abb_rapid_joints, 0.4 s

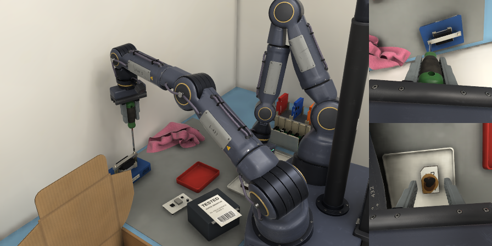R joints -14 34 -5 145 -12 0 119, 265 -94 48, 4 30 -95, 99 -12 0, 50. L joints -26 71 -34 23 12 93 -13, 657 39 226, 1 1 -100, 44 90 2, 31. Torso joints 579. Base. Camera -202 952 939, 49 -70 -52, -83 -55 -5
T_ROB_R: MoveAbsJ [-13.9,33.6,-5.0,144.8,-12.3,-0.4,118.6], vmax, fine, tool0;
T_ROB_R: g_MoveTo 50.2;
T_ROB_L: MoveAbsJ [-26.2,71.3,-34.2,22.9,11.8,93.4,-13.3], vmax, fine, tool0;
T_ROB_L: g_MoveTo 31.4;
Set_torso [579.1];
Set_base [0.0,0.0,0.0];

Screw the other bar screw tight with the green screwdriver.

T_ROB_L: MoveAbsJ [-26.4,71.0,-37.4,23.8,16.6,92.9,38.1], vmax, fine, tool0;
T_ROB_L: g_MoveTo 0.1;
Set_base [-0.2,-0.2,0.0];
